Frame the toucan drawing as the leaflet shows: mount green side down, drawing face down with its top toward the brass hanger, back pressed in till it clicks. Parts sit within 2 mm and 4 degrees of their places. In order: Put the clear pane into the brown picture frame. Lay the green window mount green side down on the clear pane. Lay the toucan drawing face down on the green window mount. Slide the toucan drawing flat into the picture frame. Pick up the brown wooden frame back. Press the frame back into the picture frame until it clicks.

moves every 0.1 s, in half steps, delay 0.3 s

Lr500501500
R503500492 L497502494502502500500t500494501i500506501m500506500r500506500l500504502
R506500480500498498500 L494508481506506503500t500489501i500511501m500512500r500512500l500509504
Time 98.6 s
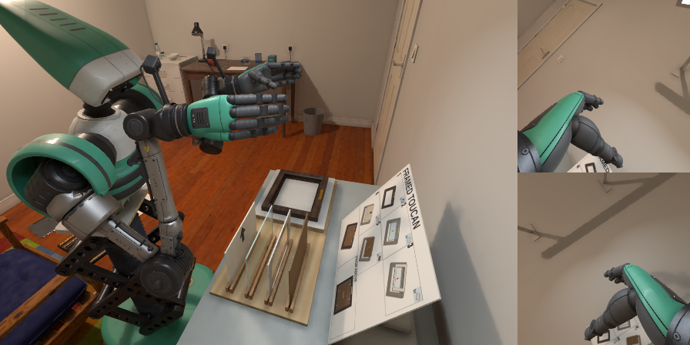C534 R498540371585514551552468421096t515488623i521606624m504606625r487607622l472604602e441624347 L515544437578497438439520423096t515512623i521394624m504394625r487393622l472396602e446619496

R511500461498496498500 L489518463514510503500t500488501i500512501m500512500r500512500
R517500443498496496500 L485524444520516504500t500487500i500512500m500512500r500512500l500504502
R517502441498496496500 L480530430526522506500t500488500i500511500m500512500r500512500l501506503e506492503
R512500455 L477534422528524506500t500488500i500511500m500512500r500512500l501510503e510486501
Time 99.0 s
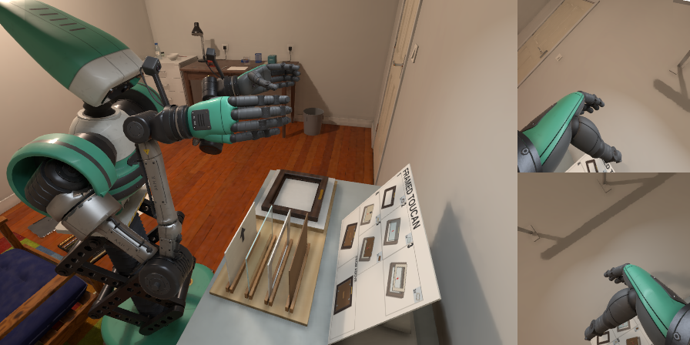C534 R499540369585514552553468422096t515488623i521606624m504606625r487607622l472604602e440625346 L514546434576500435437521425086t515504624i521403626m504402625r487402622l472402605e446619496

R506500474500498498500 L477536422528524506500t500487500i500511500m500512500r500512500l500515502
L478536424528524506500t500489500i500511500m500512500r500512500l500514501
L479534422529524509500t500490500i500512500m500512500r500512500l500511500
R500498500 L477534420529524509500t500491500i500511500m500511500r500510500l500512500e520478482
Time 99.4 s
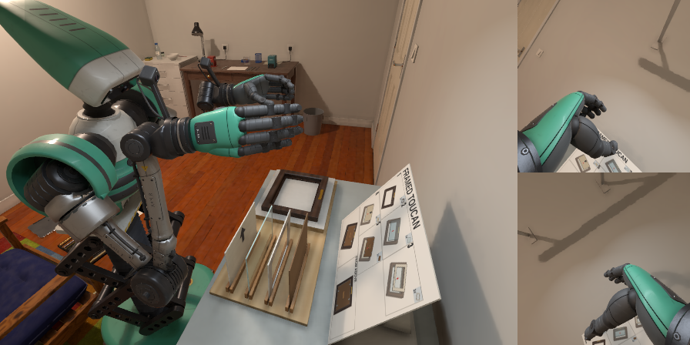C534 R502540358584513553554466423096t515488623i521606624m504606625r487607622l472604602e437627343 L509553418566516426426531441057t515489624i521417626m504417625r488417622l473412609e447618495

L477534420528524506500t500492500i500506500m500505500r500505500l500504500e520476480
L479536420528524506500t500497500i500504500m500503500r500503500l500505500e518478475
L478538426528524506500e516480475
L481544436527524508500t500495499i500504499m500503499
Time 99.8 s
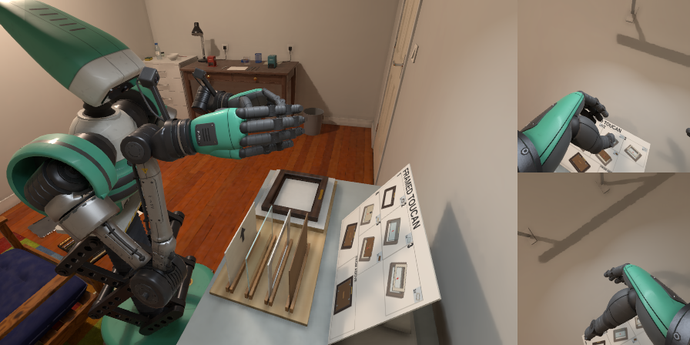C534 R503540357583512554555466424096t515488623i521606624m504606625r487607622l472604602e436627343 L504561402551535421415537462030t515477625i521432626m504432625r488431622l473428609e450615492

L486556451527524508500t500498500i500500499m500501500
L491564467528524506500i500499500
L492572477528524506500
L494574481527524508500e498496518
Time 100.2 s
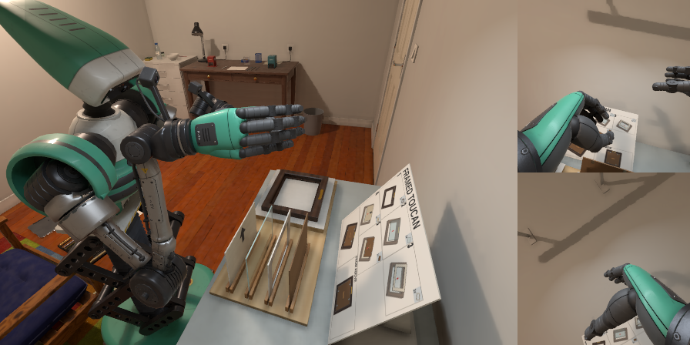C534 R503540357583512554554466423096t515488623i521606624m504606625r487607622l472604602e436627343 L499571387535553423409538485023t515472624i521435625m504434625r488433622l473431609e453611487

L493576483527526508500e501494516
L495576484525526508500e501496510
L496578482525524508500e502498504
L496576482527524508500
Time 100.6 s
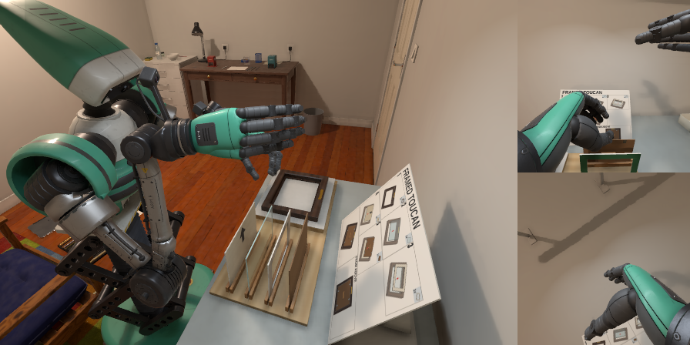C534 R503540357583512554554466424096t515488623i521606624m504606625r487607622l472604602e436627343 L497587382519569430406534508024t515472624i521434625m504434625r488433622l473431609e453610488

L494572481526524506500
L494570481524522506500
L495556486520516506500
L497536492514512503500
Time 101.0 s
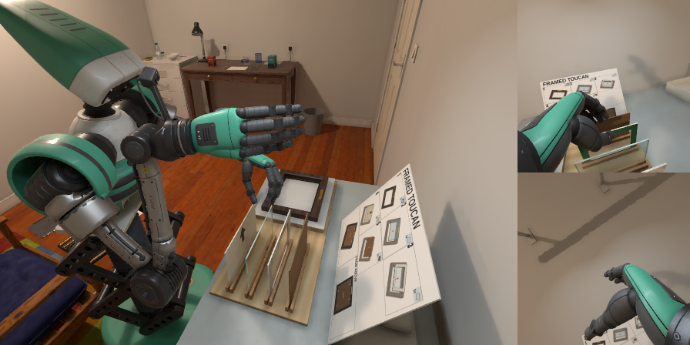C534 R503540357583512554554466423096t515488623i521606624m504606625r487607622l472604602e437627343 L495604378502582443408524531024t515472624i521434625m504434625r488433622l473431609e454609489

L498518496
L500506500502502500500
hold
hold
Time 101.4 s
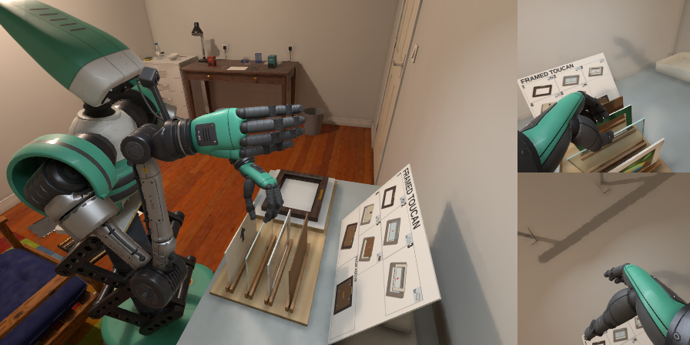C534 R503540357583512554554466423096t515488623i521606624m504606625r487607622l472604602e436627343 L494615376494588454412517544024t515472624i521434625m504434625r488433622l473431609e454609487

L500500500
L498508502
L496520502500500502500
L496532502502500502500
L496542502
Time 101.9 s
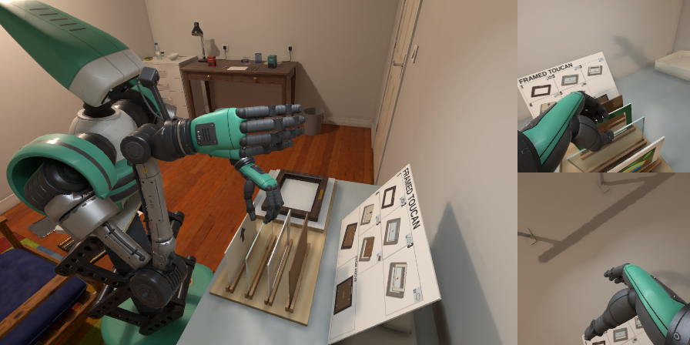C534 R503540357583512554554466423096t515488623i521606624m504606625r487607622l472604602e436627343 L494615376494589454412517544024t515472624i521434625m504434625r488433622l473431609e454609487

L496544500
L496544498t500497500i500503500m500503500r500503500l500503500
L498534498t500495500i500505500m500505500r500505500l500505500e494508505
L500526498t500495500i500505500m500505500r500505500l500505500
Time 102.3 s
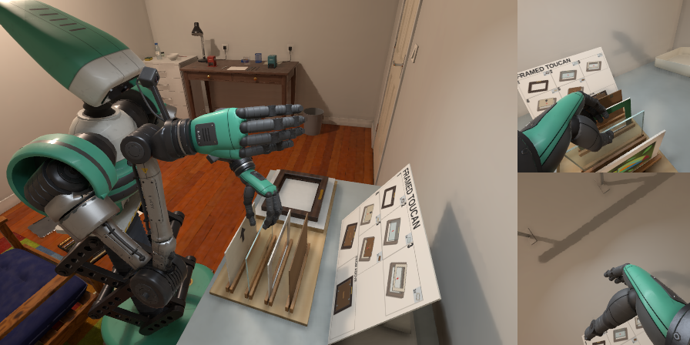C534 R503540357583512554554466424096t515488623i521606624m504606625r487607622l472604602e436627343 L493622377493589455412515544024t515472624i521434625m504434625r488433622l473431609e453612488

L500512498t500495500i500506500m500505500r500505500l500505500
Lt500495500i500506500m500505500r500505500l500505500
Lt500495500i500506500m500505500r500505500l500506500
Lt500495500i500506500m500506500r500505500l500506500
